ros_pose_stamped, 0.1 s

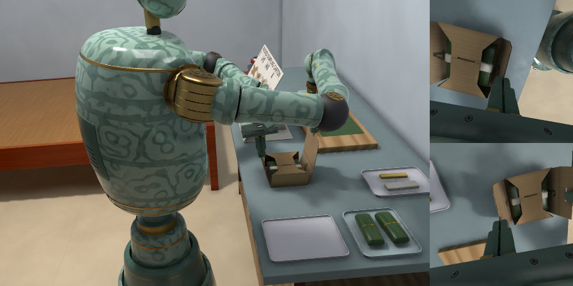R 511 -123 968, -3 2 -100, -90 43 4, 1. L 361 -49 894, 8 -4 -100, -90 43 -8, 1. Base. Camera -337 -1071 1575, 41 79 -46, 87 -49 -6
right_pose: {position: {x: 0.5114, y: -0.1225, z: 0.9684}, orientation: {x: 0.532, y: -0.847, z: -0.016, w: 0.009}}
right_gripper: {position: 0.0010}
left_pose: {position: {x: 0.3612, y: -0.0488, z: 0.8944}, orientation: {x: -0.531, y: 0.846, z: -0.036, w: 0.022}}
left_gripper: {position: 0.0010}
base: {forward: 0.0000, left: 0.0000, turn_left: 0.000}

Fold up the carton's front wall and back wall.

right_pose: {position: {x: 0.5361, y: -0.1348, z: 0.9569}, orientation: {x: 0.528, y: -0.849, z: -0.008, w: 0.004}}
right_gripper: {position: 0.0000}
left_pose: {position: {x: 0.3518, y: -0.0432, z: 0.8839}, orientation: {x: -0.527, y: 0.849, z: 0.035, w: -0.019}}
left_gripper: {position: 0.0002}
base: {forward: -0.0001, left: 0.0000, turn_left: 0.000}
